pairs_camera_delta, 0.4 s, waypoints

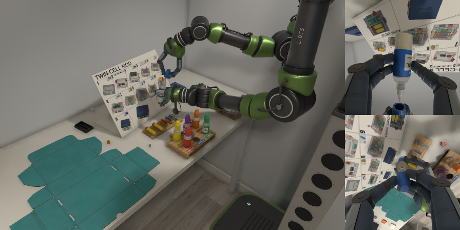R -22 -183 1075, -28 79 55, 93 36 -4, 12, tips 0 -15 144, 12 13 146, -12 15 146. L -45 -108 1120, -51 -20 84, -86 4 -51, 25, tips 0 21 145, 12 -21 146, -12 -21 147. Base. Camera 1545, 3 -82 -57

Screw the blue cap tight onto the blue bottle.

R: position x=-10 y=+22 z=+20 rotation rx=-2.6 ry=+1.2 rz=-2.9 grip=-12 thumb thumb_x=+0 thumb_y=+17 thumb_z=-7 index index_x=+0 index_y=-16 index_z=-7 middle middle_x=+0 middle_y=-16 middle_z=-7 | L: position x=+0 y=+0 z=+0 grip=-15 thumb thumb_x=+0 thumb_y=-14 thumb_z=-4 index index_x=+0 index_y=+13 index_z=-5 middle middle_x=+0 middle_y=+16 middle_z=-6 | base forward=+0 left=+0 turn_left=+0.0
